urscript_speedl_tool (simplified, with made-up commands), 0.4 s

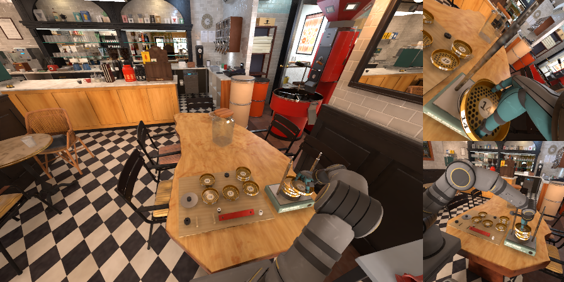R 457 599 487, -1 100 0, -6 0 100, 52, tips 7 -7 104, 17 79 107, 5 37 62. Base. Camera 788, 0 56 83, 100 0 0

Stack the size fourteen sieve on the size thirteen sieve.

speedl(in_tool([0.002, 0.081, 0.007, 0.02, 0.00, 0.01]), a=5)
rq_move(0)
set_thumb([0.000, 0.000, 0.000])
set_index([0.000, 0.000, 0.000])
set_middle([0.000, 0.000, 0.000])
set_base([0.000, 0.000, 0.000])
